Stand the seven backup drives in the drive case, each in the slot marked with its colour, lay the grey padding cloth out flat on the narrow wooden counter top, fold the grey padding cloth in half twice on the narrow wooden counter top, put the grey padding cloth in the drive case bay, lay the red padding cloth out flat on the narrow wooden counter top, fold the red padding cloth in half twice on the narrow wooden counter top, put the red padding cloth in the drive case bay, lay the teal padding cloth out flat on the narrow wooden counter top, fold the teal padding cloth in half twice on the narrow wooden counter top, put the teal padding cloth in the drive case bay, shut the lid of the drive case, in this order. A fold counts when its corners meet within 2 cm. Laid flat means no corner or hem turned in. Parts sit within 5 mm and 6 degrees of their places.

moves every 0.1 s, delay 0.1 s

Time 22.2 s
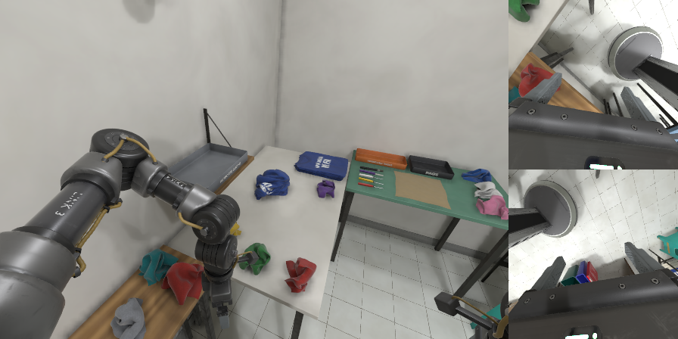C531 R593628282500600500564500577110e633518259 L481653331500600500517500402110e431553346 E520532

B564500499
B562500500
B557500500
B549500500
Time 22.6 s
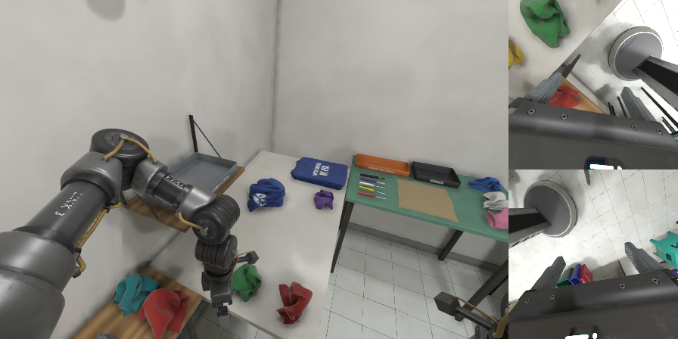C531 R593628282500600500564500577110e633517258 L480653331500600500517500402110e430553345 E520532

B540500499
B531500499
B522500500
B510500500
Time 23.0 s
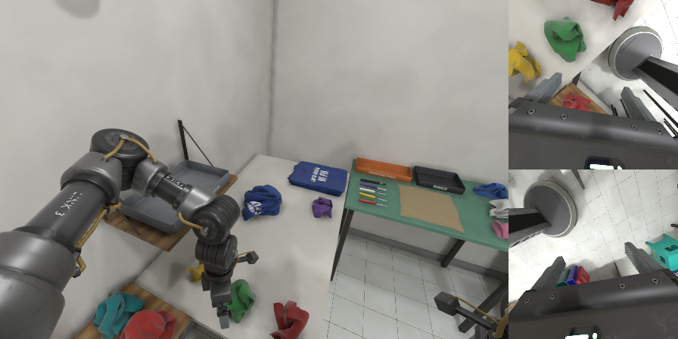C531 R593628282500600500564500577110e633517259 L480653331500600499517500402110e431553347 E520532

B502500503
B499500509
B499500516
B500500523
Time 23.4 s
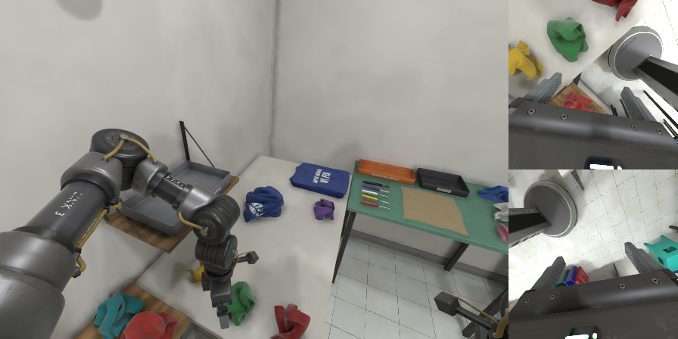C531 R593628282500600500564500577110e634518261 L480653331500600500517500402110e432553350 E520532

B500500531
B500500538
R499500501 B500500544
B500500550
